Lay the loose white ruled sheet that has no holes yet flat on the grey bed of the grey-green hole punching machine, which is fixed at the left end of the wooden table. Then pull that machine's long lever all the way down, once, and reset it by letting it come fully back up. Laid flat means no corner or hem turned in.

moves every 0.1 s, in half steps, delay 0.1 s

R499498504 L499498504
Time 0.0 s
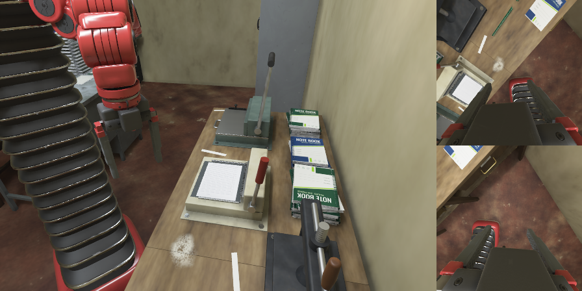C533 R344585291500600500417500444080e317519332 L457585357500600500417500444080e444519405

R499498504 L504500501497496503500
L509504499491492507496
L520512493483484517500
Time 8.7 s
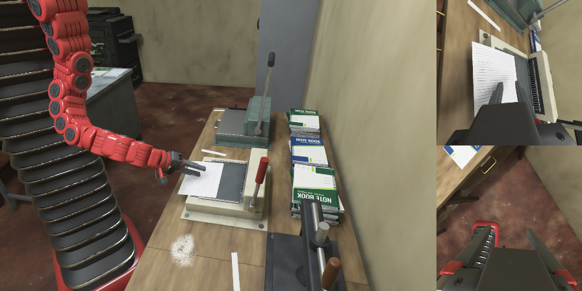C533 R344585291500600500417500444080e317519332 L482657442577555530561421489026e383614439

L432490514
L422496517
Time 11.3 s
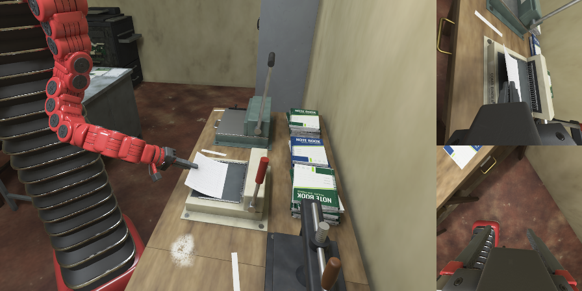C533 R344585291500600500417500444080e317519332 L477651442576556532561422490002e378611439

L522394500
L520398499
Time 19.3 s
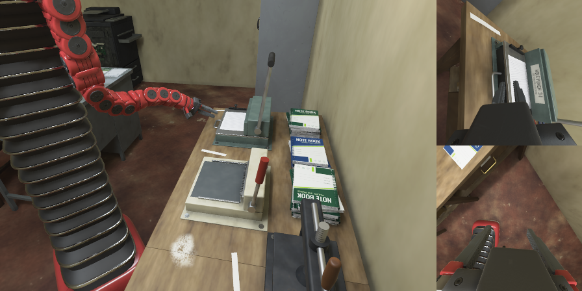C533 R344585291500600500417500444080e317519332 L493656556581550529555417489018e398616506

L525446480525522497500
L539420472534534496509
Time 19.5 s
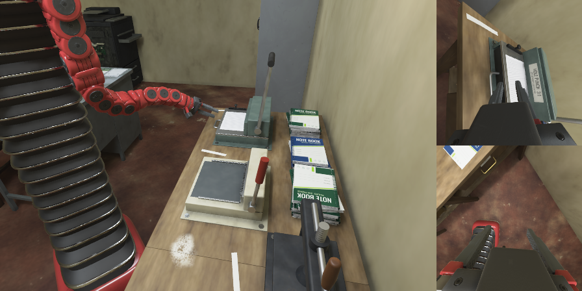C533 R344585291500600500417500444080e317519332 L494653555583548528554418483027e398615506

L559392465536550497500
L577372462530564499509
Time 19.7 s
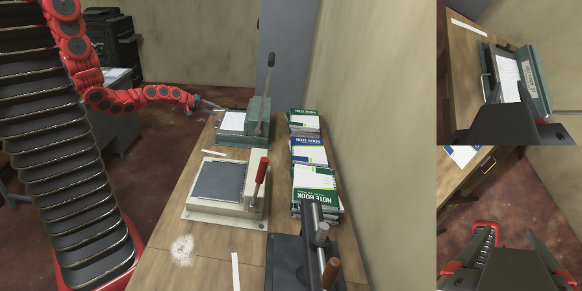C533 R344585291500600500417500444080e317519332 L497648553585546526552419473036e398614506

L591356461517572505500
L596350463502572512508
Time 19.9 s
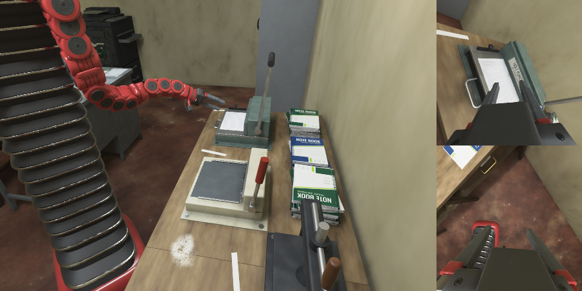C533 R344585291500600500417500444080e317519332 L502639550588545515547422459045e400611510

L595346462489562522500
L590344462479548531508
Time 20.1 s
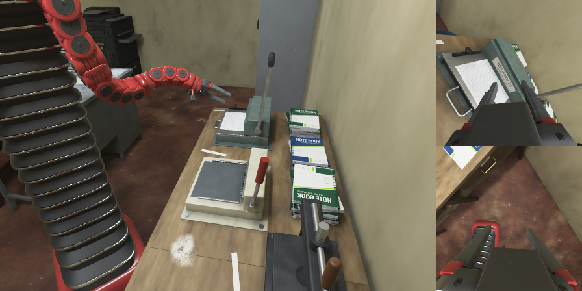C533 R344585291500600500417500444080e317519332 L510628547588547499540423450052e406605518

L583344460475530537500
L578344455471514540500
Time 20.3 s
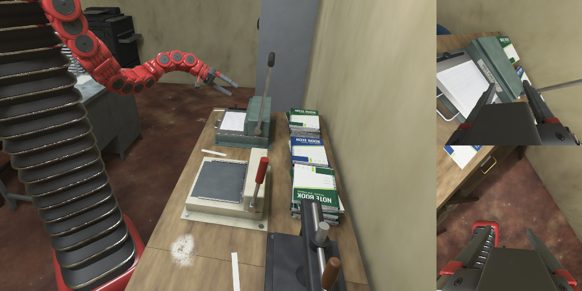C533 R344585291500600500417500444080e317519332 L517617544583553486540424449060e417595526

L576342450472496538500
L573342445473484535500
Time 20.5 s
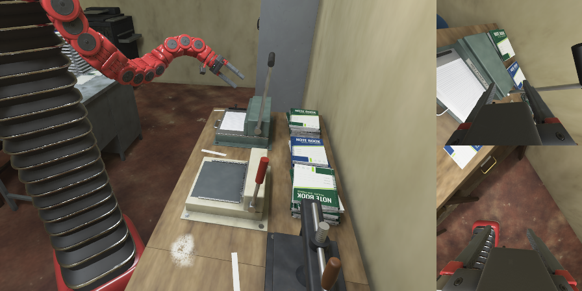C533 R344585291500600500417500444080e317519332 L523605541577560479546425453060e428583532

L574346439476472529500
L574352432476466523500
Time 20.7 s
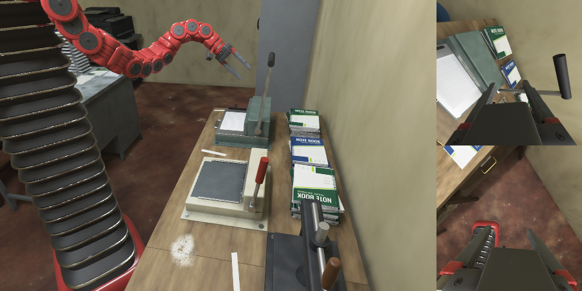C533 R344585291500600500417500444080e317519332 L531591535571567478557427462060e442567532

L570368433478462517500
L563384439483464510500
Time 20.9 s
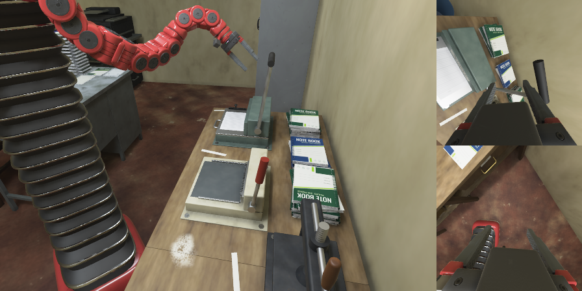C533 R344585291500600500417500444080e317519332 L535583531569569480562428470060e446562530

L549410453486470507500
L535436465490478505500
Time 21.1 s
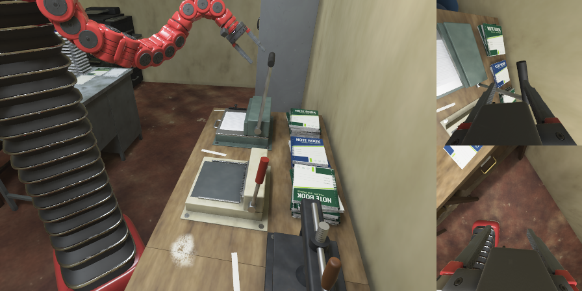C533 R344585291500600500417500444080e317519332 L540574526569570483567429479060e452554526

L521460478495486502500
L511476489
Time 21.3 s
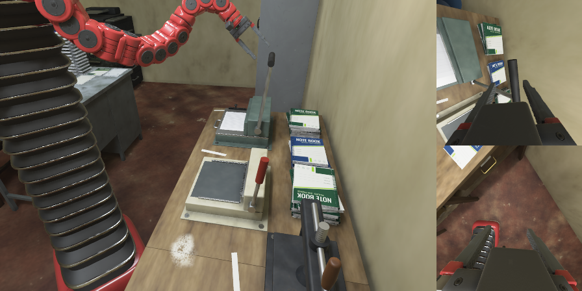C533 R344585291500600500417500444080e317519332 L543570524569571485569429485060e456550523

hold
hold
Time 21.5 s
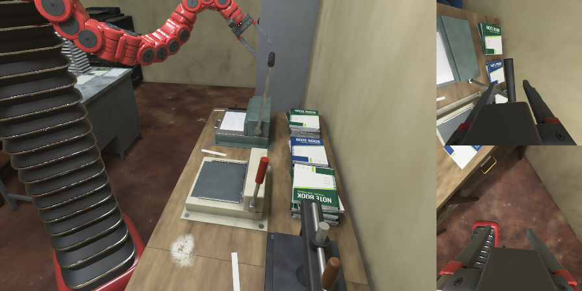C533 R344585291500600500417500444080e317519332 L544568523569571486570430487060e458548521

L497496501
hold
hold
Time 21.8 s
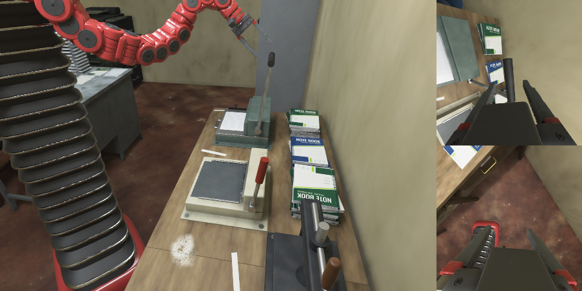C533 R344585291500600500417500444080e317519332 L544568523569571486570430487060e458548521

hold
hold
L495496502
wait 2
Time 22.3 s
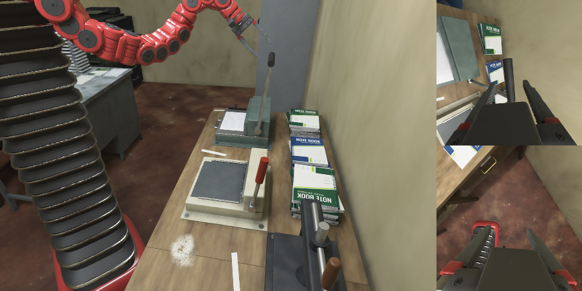C533 R344585291500600500417500444080e317519332 L544568523569571487570430487060e458548521

hold
hold
L504504500500500500497
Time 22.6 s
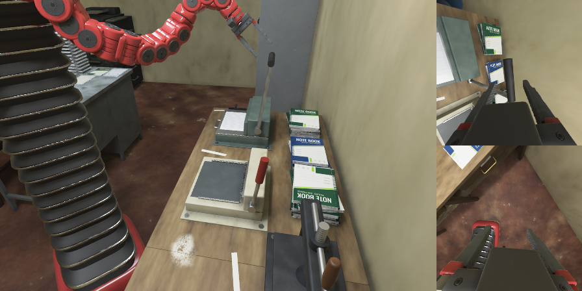C533 R344585291500600500417500444080e317519332 L544568523569571487570430487060e458548521

L514514497500500500491
L529530492
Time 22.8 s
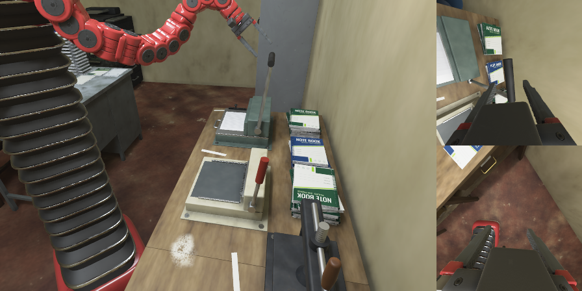C533 R344585291500600500417500444080e317519332 L544568523569571486570430487060e458548521

L543544489500500500488
L553554486
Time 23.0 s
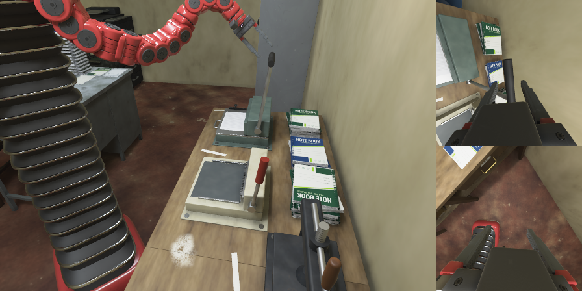C533 R344585291500600500417500444080e317519332 L547571522569571486570429487045e460549519

L555558485501500498497
L547550489
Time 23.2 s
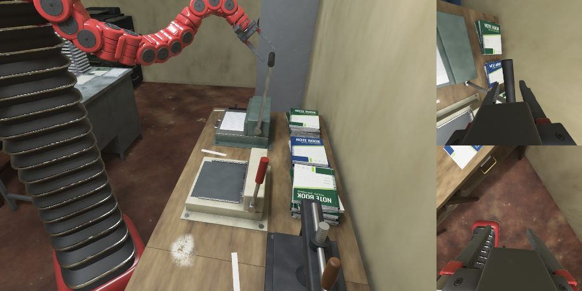C533 R344585291500600500417500444080e317519332 L551575521569571486570430487042e462549517

L536538491
L520522497
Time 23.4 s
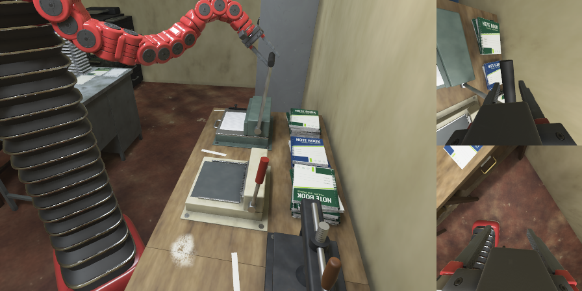C533 R344585291500600500417500444080e317519332 L555579520569571486570429487042e465551515

hold
hold
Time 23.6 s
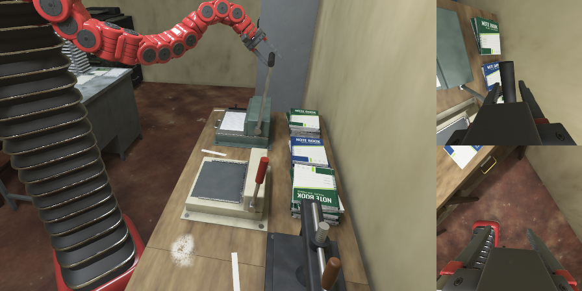C533 R344585291500600500417500444080e317519332 L557581520569571486569429487042e466551513

L498498499500498500478
hold
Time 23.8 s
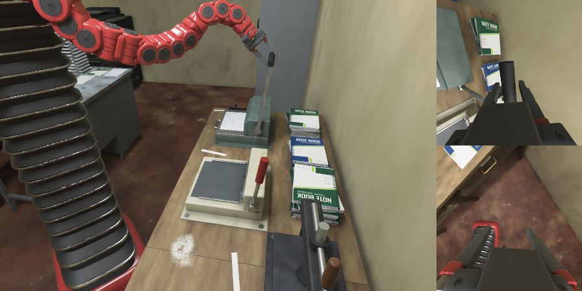C533 R344585291500600500417500444080e317519332 L557581520570571486569429487042e466552513

L499496502
hold
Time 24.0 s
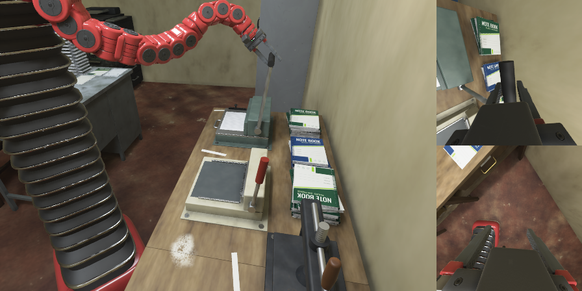C533 R344585291500600500417500444080e317519332 L557581520570571487569429487027e466552513

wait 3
L499496502500500500490
L497496503
L490496505
L478496506
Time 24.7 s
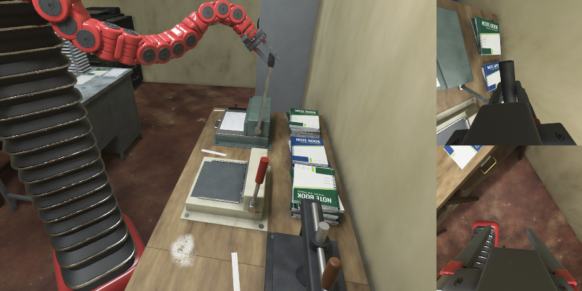C533 R344585291500600500417500444080e317519332 L557581520569571487569429487026e466551513

L457494511499500497500
L431494516
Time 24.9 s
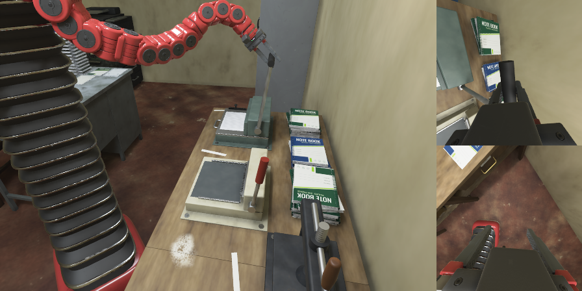C533 R345585291500600500417500444080e317519332 L557581520570571487569429487026e466552513

L403498522499500497500
L382504527498500499500
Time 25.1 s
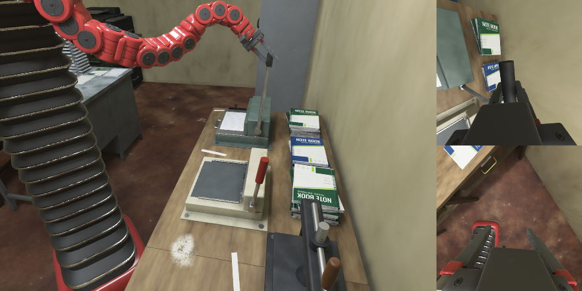C533 R345585291500600500417500444080e317519332 L554581520571569487568428487026e462555515

L369514528499500497500
L357526530498500499500
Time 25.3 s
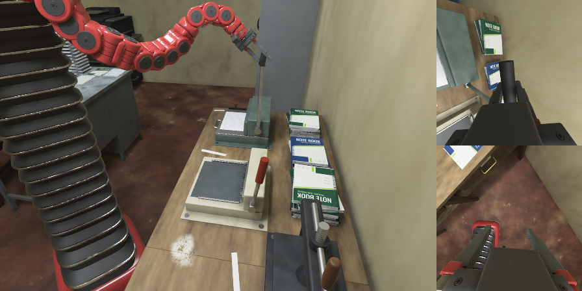C533 R344585291500600500417500444080e317519332 L546580522572568487567427487026e456558519

L351540529498500499500
L350552531498500499500
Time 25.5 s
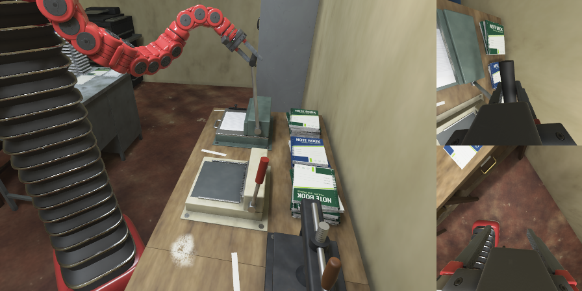C533 R344585291500600500417500444080e317519332 L537581523573567487566426487026e446563524

L355566531
L362578529498500499500e370578518
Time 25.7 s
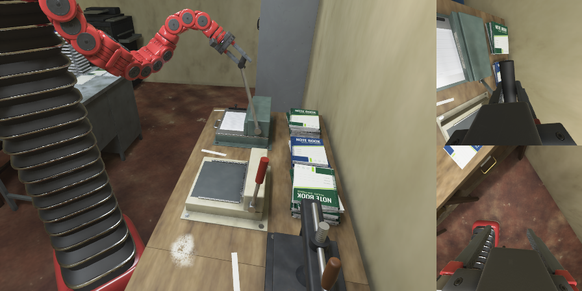C533 R344585291500600500417500444080e317519332 L526584525574565486564424487026e436568528

L369590528
L374600525498500499500
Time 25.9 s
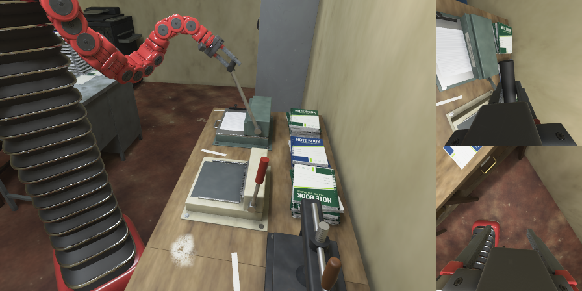C533 R344585291500600500417500444080e317519332 L515588527575564486563423488026e425573530

L383610523
L392618522498500499500
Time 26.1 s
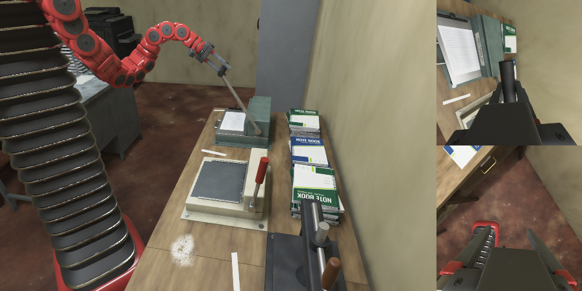C533 R344585291500600500417500444080e317519332 L506594529576563486562423488026e415580530

L404624520
L415622518498500499500
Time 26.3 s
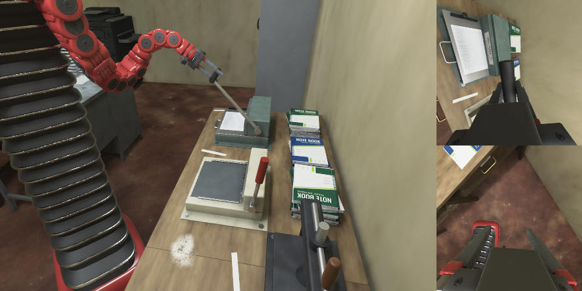C533 R344585291500600500417500444080e317519332 L497601531577562486561422488026e406586529

L430616515
L444600512498500499500
